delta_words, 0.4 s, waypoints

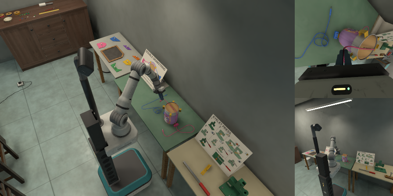R 112 1521 1307, 31 86 -41, 74 -49 -47, 3. Base. Camera 1718, -1 76 66, 100 2 0

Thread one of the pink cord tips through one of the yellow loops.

R right 21 down 21 near 12 tipaway 1 ccw 21 tipright 12 close 3 B500500500
